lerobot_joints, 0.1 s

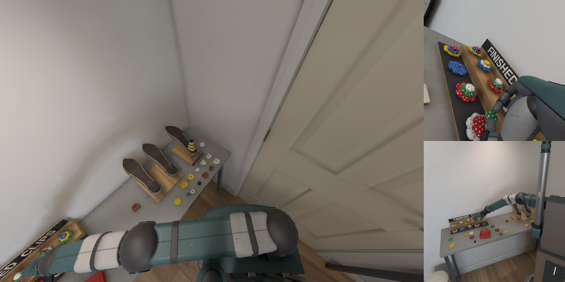R joints -97 76 45 9 4, -50 808 50, -6 21 -98, -6 98 21, 7, tips 18 31 107, 18 61 108, 6 45 62. Torso joints 657. Base. Camera 15 174 802, 61 1 -79, 1 -100 0
{"j1.pos": -96.5, "j2.pos": 76.4, "j3.pos": 45.5, "j4.pos": 9.0, "j5.pos": 3.8, "grip.pos": 7, "thumb_x.pos": 17.8, "thumb_y.pos": 31.1, "thumb_z.pos": 106.6, "index_x.pos": 18.0, "index_y.pos": 61.3, "index_z.pos": 108.2, "middle_x.pos": 6.2, "middle_y.pos": 44.9, "middle_z.pos": 62.3, "t1.pos": 657.4, "forward.pos": 0.0, "left.pos": 0.0, "turn_left.pos": 0.0}

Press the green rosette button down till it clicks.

{"j1.pos": -96.5, "j2.pos": 77.1, "j3.pos": 45.2, "j4.pos": 8.5, "j5.pos": 3.8, "grip.pos": 0, "thumb_x.pos": 18.1, "thumb_y.pos": 33.2, "thumb_z.pos": 105.1, "index_x.pos": 18.9, "index_y.pos": 56.2, "index_z.pos": 106.0, "middle_x.pos": 6.2, "middle_y.pos": 45.0, "middle_z.pos": 62.2, "t1.pos": 657.3, "forward.pos": 0.0, "left.pos": 0.0, "turn_left.pos": 0.0}
